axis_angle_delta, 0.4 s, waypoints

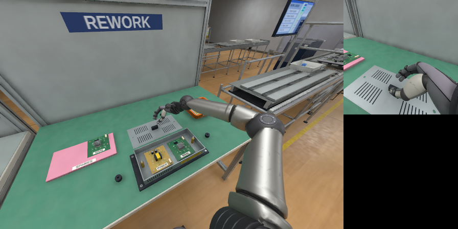R 580 -190 884, -2 64 -77, 100 1 -1, 26, tips 12 20 105, 20 59 106, 5 59 105, -9 34 55. Base. Camera 127 -42 1306, 68 -36 -63, -47 -88 0

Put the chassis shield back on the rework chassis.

position: 1.8 -0.8 -2.1; rotation: 0.70 -0.71 -0.03 0.4; gripper: 2.6; thumb: 0.0 0.0 0.0; index: 0.0 0.0 0.0; middle: 0.0 0.0 0.0; ring: 0.0 0.0 0.0
base: 0.0 0.0 0.0
